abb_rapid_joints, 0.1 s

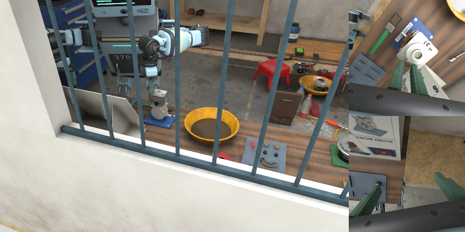R joints 140 54 -88 104 -76 103 -127, 495 -284 168, -1 -1 -100, 0 -100 1, 110. L joints 144 28 -96 81 107 -96 -26, 577 158 178, 1 0 -100, 98 18 1, 15. Torso joints 306. Base. Camera 1686 266 846, -80 0 -60, 0 100 -1
T_ROB_R: MoveAbsJ [139.9,53.5,-87.7,104.3,-76.1,103.1,-127.5], vmax, fine, tool0;
T_ROB_R: g_MoveTo 110.0;
T_ROB_L: MoveAbsJ [143.9,28.2,-96.0,81.2,106.8,-96.3,-26.5], vmax, fine, tool0;
T_ROB_L: g_MoveTo 15.1;
Set_torso [305.6];
Set_base [0.0,0.0,0.0];

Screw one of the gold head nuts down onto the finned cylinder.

T_ROB_L: MoveAbsJ [145.0,28.0,-97.9,80.6,107.9,-95.5,-3.4], vmax, fine, tool0;
